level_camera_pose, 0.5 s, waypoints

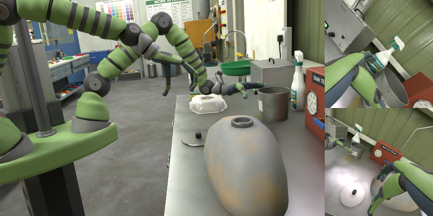R 30 223 991, 13 99 7, 99 -12 -10, 81, tips 15 -8 144, 23 88 144, 6 89 144. L 406 344 1264, 61 21 -76, -78 0 -63, 118, tips 15 50 125, 23 -133 127, 7 -134 128. Camera 1331, -3 28 96, 99 11 0
R508556498513599507599488490081t500500500i500500500m500500500 L602586566561521424422500437118t500500500i500500500m500500500

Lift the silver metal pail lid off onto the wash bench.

L596577574561521424422500437118i500500499m500500499
